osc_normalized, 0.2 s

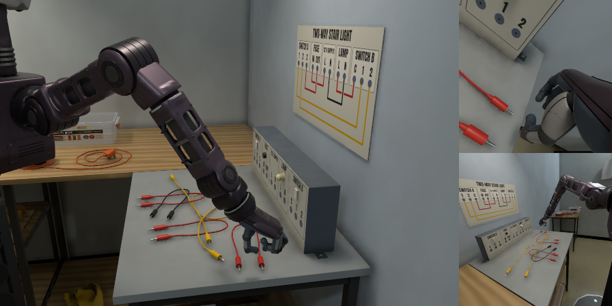R 193 -671 852, 0 0 -100, 61 -79 0, 13, tips 15 22 91, 14 57 91, 5 37 62, -9 34 55, -18 33 50. Base. Camera -410 -1004 1309, 78 54 -32, 57 -82 0

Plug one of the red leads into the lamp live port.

[0.018, 0.018, -0.029, 0.000, 0.000, 0.000, 0.67, 0.000, 0.000, 0.000, 0.000, 0.000, 0.000, 0.000, 0.000, 0.000, 0.000, 0.000, 0.000, 0.000, 0.000, 0.000, 0.000, 0.000, 0.000]
